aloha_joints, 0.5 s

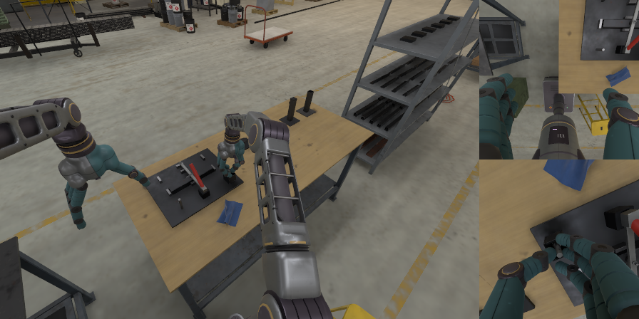R joints 30 59 2 55 -16 58 -90, 790 -591 1004, 3 9 -100, 38 92 9, 11, tips 0 -21 232, 37 5 232, 0 19 236, -37 2 232. L joints -29 36 -10 85 -14 67 117, 696 -4 1336, 0 0 -100, 0 -100 0, 202, tips 0 120 232, 37 -117 234, 0 -117 234, -37 -117 234. Torso joints 285. Camera 42 -56 1991, 55 -45 -70, -63 -77 0
[-0.512, 0.624, -0.174, 1.486, -0.245, 1.175, 2.044, 1.00, 0.000, 0.120, 0.232, 0.037, -0.117, 0.234, 0.000, -0.117, 0.234, -0.037, -0.117, 0.234, 0.530, 1.021, 0.033, 0.958, -0.283, 1.014, -1.564, 0.06, 0.000, -0.021, 0.232, 0.037, 0.005, 0.232, 0.000, 0.019, 0.236, -0.037, 0.002, 0.232, 0.285]

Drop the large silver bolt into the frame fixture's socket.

[-0.512, 0.623, -0.174, 1.488, -0.245, 1.174, 2.044, 1.00, 0.000, 0.120, 0.232, 0.037, -0.117, 0.234, 0.000, -0.117, 0.234, -0.037, -0.117, 0.234, 0.512, 0.930, 0.036, 1.011, -0.281, 1.056, -1.552, 0.15, 0.000, -0.034, 0.231, 0.037, 0.026, 0.234, 0.000, 0.030, 0.235, -0.037, 0.024, 0.234, 0.285]
